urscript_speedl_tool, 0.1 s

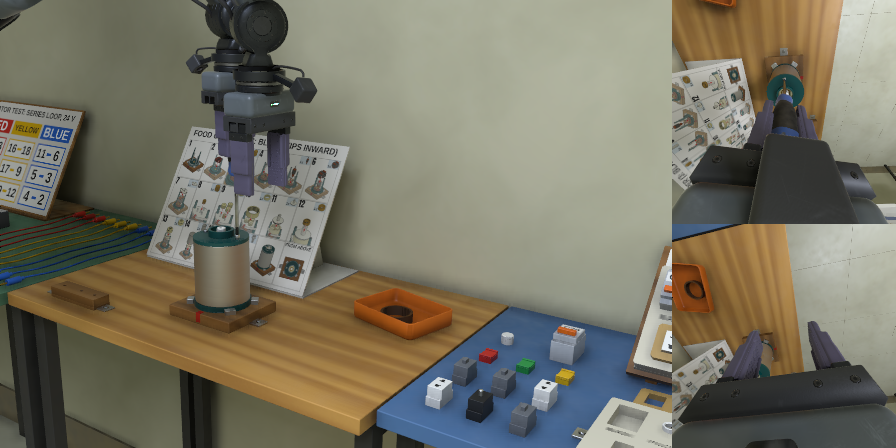R -100 226 1028, 1 100 0, -56 1 -83, 62. L -160 216 1233, 1 100 -1, -75 0 -66, 30. Base. Camera 514, 0 27 96, 100 -1 0

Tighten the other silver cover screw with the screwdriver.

speedl(in_tool([0.000, 0.000, 0.000, 0.00, 0.00, 0.00]), a=5) # right
rq_move(87) # right
speedl(in_tool([0.003, 0.000, 0.003, -0.02, 0.00, 2.12]), a=5) # left
rq_move(254) # left
set_base([0.000, 0.000, 0.00])
